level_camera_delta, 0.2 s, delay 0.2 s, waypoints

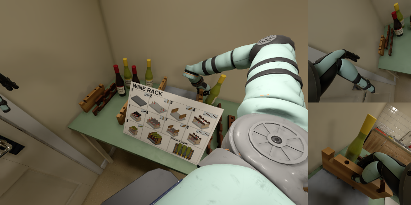R 308 487 525, 9 96 27, 94 1 -34, 17, tips 13 23 105, 20 52 105, 5 52 105. L -393 229 221, 0 100 0, 52 0 -85, 81, tips 13 10 103, 18 -89 104, 3 -90 105. Base. Head -32 46. Camera 608, 2 74 67, 100 -2 0

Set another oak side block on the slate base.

R498499498500500500486t502519494i498490497m501492496 L500500500500500500500 B501500500
